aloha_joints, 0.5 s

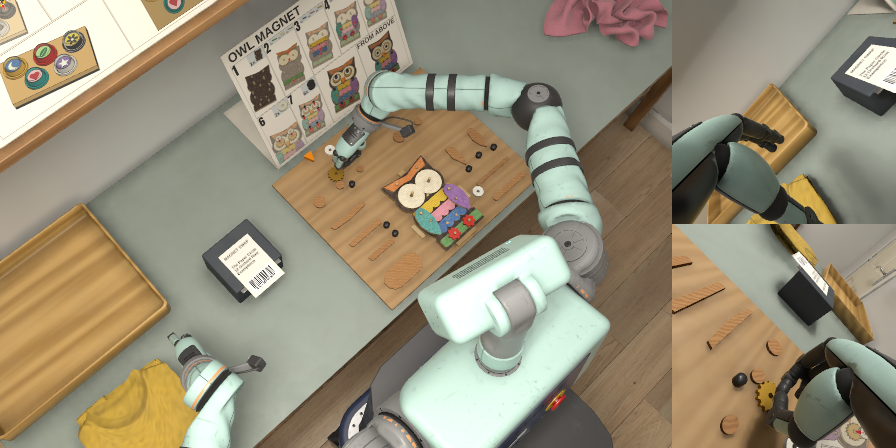R joints 80 60 -74 82 138 -65 -42, 560 -167 53, 0 0 -100, 8 100 0, 0, tips 15 34 90, 17 43 91, 6 36 59. L joints -7 96 31 137 100 -83 76, 401 334 190, -1 0 -100, -100 0 1, 81, tips 13 10 103, 18 -89 104, 3 -90 105. Torso joints 191. Base. Camera 76 344 1431, 27 -27 -93, -67 -74 2
[-0.130, 1.671, 0.547, 2.393, 1.739, -1.454, 1.327, 1.00, 0.013, 0.010, 0.103, 0.018, -0.089, 0.104, 0.003, -0.090, 0.105, 1.399, 1.043, -1.300, 1.431, 2.401, -1.129, -0.731, 0.00, 0.015, 0.034, 0.090, 0.017, 0.043, 0.091, 0.006, 0.036, 0.059, 0.191, 0.000, 0.000, 0.000]

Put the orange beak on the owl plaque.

[-0.130, 1.672, 0.546, 2.392, 1.738, -1.453, 1.326, 1.00, 0.013, 0.010, 0.103, 0.018, -0.089, 0.104, 0.003, -0.090, 0.105, 1.438, 0.882, -1.282, 1.174, 2.444, -1.223, -0.766, 0.21, 0.013, 0.019, 0.091, 0.014, 0.060, 0.091, 0.006, 0.036, 0.062, 0.191, 0.000, 0.000, 0.000]
